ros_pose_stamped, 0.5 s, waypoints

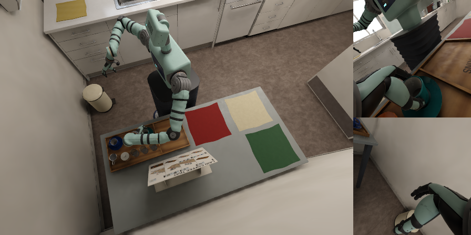R 403 -294 1004, -5 1 -100, 100 0 -5, 72, tips 13 -3 105, 18 81 105, 3 82 106. L 368 271 898, -27 13 -95, 48 88 -1, 50, tips 13 -13 105, 19 -79 107, 3 -71 105. Base. Camera 326 726 2066, -18 -35 -92, -87 48 -2
right_pose: {position: {x: 0.4028, y: -0.2937, z: 1.0038}, orientation: {x: -0.708, y: -0.706, z: 0.016, w: 0.020}}
right_gripper: {position: 0.0719}
right_thumb: {thumb_x: 0.0129, thumb_y: -0.0031, thumb_z: 0.1047}
right_index: {index_x: 0.0179, index_y: 0.0813, index_z: 0.1053}
right_middle: {middle_x: 0.0033, middle_y: 0.0816, middle_z: 0.1056}
left_pose: {position: {x: 0.3681, y: 0.2713, z: 0.8982}, orientation: {x: -0.248, y: -0.957, z: -0.031, w: 0.150}}
left_gripper: {position: 0.0498}
left_thumb: {thumb_x: 0.0131, thumb_y: -0.0126, thumb_z: 0.1047}
left_index: {index_x: 0.0186, index_y: -0.0785, index_z: 0.1073}
left_middle: {middle_x: 0.0028, middle_y: -0.0714, middle_z: 0.1053}
base: {forward: 0.0000, left: 0.0000, turn_left: 0.000}

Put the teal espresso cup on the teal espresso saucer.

right_pose: {position: {x: 0.4028, y: -0.2938, z: 1.0040}, orientation: {x: -0.708, y: -0.706, z: 0.016, w: 0.020}}
right_gripper: {position: 0.0721}
right_thumb: {thumb_x: 0.0130, thumb_y: -0.0030, thumb_z: 0.1047}
right_index: {index_x: 0.0179, index_y: 0.0814, index_z: 0.1053}
right_middle: {middle_x: 0.0034, middle_y: 0.0817, middle_z: 0.1056}
left_pose: {position: {x: 0.3679, y: 0.2711, z: 0.8973}, orientation: {x: -0.248, y: -0.956, z: -0.032, w: 0.151}}
left_gripper: {position: 0.0532}
left_thumb: {thumb_x: 0.0130, thumb_y: -0.0088, thumb_z: 0.1047}
left_index: {index_x: 0.0186, index_y: -0.0801, index_z: 0.1068}
left_middle: {middle_x: 0.0031, middle_y: -0.0738, middle_z: 0.1053}
base: {forward: 0.0002, left: 0.0000, turn_left: 0.000}
